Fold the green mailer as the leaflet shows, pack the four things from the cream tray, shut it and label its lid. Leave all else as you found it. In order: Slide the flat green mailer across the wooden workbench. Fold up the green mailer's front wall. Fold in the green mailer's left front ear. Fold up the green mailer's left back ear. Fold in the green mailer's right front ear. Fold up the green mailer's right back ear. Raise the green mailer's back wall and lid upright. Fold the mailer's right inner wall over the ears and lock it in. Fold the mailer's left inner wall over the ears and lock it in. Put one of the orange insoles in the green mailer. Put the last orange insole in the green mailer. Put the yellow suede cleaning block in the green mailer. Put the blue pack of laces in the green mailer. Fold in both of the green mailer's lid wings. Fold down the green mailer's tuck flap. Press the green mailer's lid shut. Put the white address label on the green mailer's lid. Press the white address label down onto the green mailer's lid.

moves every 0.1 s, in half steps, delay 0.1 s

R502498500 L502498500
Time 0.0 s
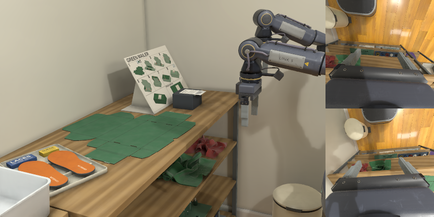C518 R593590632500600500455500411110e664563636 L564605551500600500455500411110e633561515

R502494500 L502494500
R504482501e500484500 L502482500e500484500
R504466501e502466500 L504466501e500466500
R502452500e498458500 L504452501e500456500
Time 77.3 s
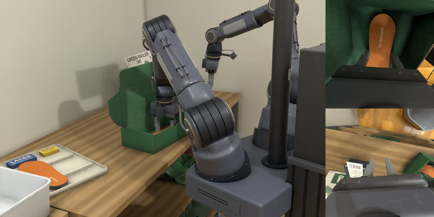C518 R546607671491599509478507403032e608521618 L493641614497600500584503446060e493532553

hold
hold
L500500498500500500517
L500492498
L503454496e499480480
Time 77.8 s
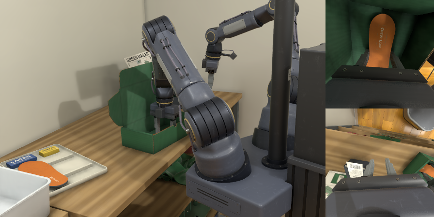C518 R546607671491599509478507403032e608521618 L493641614497600500584502445060e493532553

L503412494e501462462
L501398490502504500500e504458454
L496406481500510500500e501460452
L482436451500532500500e482464439
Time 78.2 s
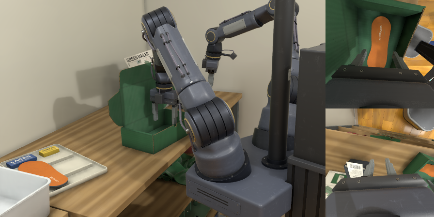C518 R546607671491599509478507403032e608521618 L493626613497600501583503445077e493525546

L464468420498554500500e466470425
L448484408498564500500e458476420
L441488411498564500503
L435494414498564500500
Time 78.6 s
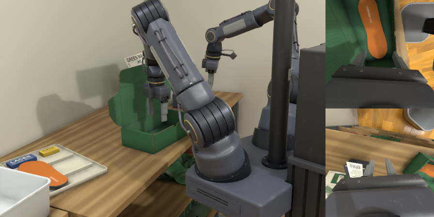C518 R545607671491599509478507403032e608521618 L486617599497600501559503419077e487518530

L432498420498564500500
L430500424498564498500
L423502425498566500500
L423504429498566500500
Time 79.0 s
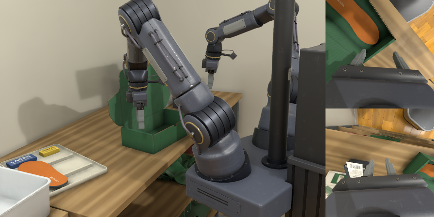C518 R545607671491599509478507403032e608521618 L471616581498600501514502401080e481516514

L421504429498566500500
L419506430498566500500
L416508434498566500500
L418510438498566500500e471520464
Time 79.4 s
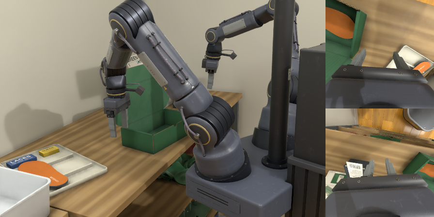C518 R545607671491599509478507403032e608521618 L454617566499600501465501406080e476517503

L418510438498562500500
L416512438500544500500
L417512442500524502500
L413512442500512502500
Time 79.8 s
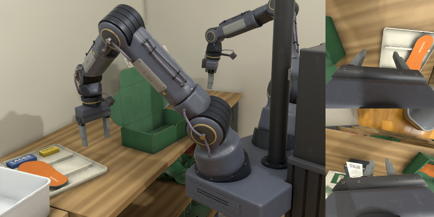C518 R545607671491599509478507403032e608521618 L435620553501600500429501429080e471521495

L415512444
L413514444
L413514444
L420512447
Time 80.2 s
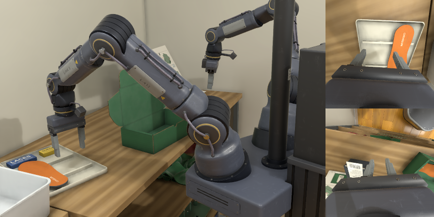C518 R545607671491599509478507403032e608521618 L413623539500600500426500433080e465526492

L426510450e467540489
L445506462
L465502473
L486498486
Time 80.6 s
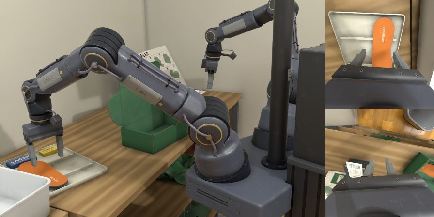C518 R545607671491599509478507403032e608521618 L399625530500600500426500433080e459534490

hold
L502498498
hold
hold
